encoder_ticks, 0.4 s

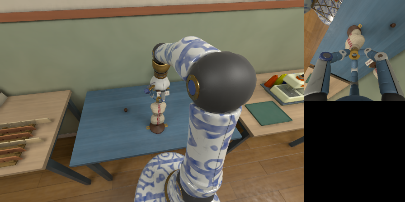R joints -7 10 -3 106 1 64 -6, 461 32 304, 0 0 -100, 98 18 0, 24, tips 0 -21 146, 17 10 146, -17 10 146. Torso joints 542. Base. Camera 17 139 803, 65 -10 -76, -15 -99 0
1970,2165,2018,3255,2056,2771,1974,24,0,-21,146,17,10,146,-17,10,146,542,0,0,2048

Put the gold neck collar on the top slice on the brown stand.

1970,2176,2018,3275,2057,2740,1974,9,0,-16,144,9,6,143,-9,8,143,542,0,0,2048
